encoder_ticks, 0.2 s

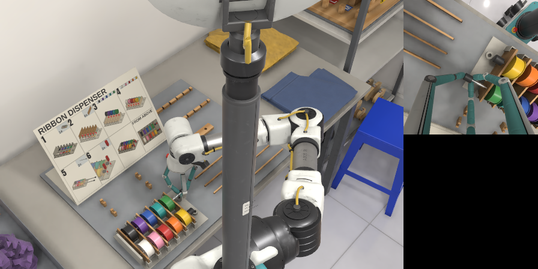R joints 80 46 -89 121 77 -87 -30, 504 -138 50, -1 1 -100, -26 96 1, 18, tips 0 -23 200, 10 6 200, -10 6 200. Torso joints 329. Base. Camera -385 282 1449, 58 -32 -75, -49 -87 0
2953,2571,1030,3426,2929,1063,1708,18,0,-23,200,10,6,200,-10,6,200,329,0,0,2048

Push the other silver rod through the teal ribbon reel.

2952,2550,1030,3432,2930,1063,1733,3,0,-11,197,6,-3,197,-6,-3,198,328,0,0,2048
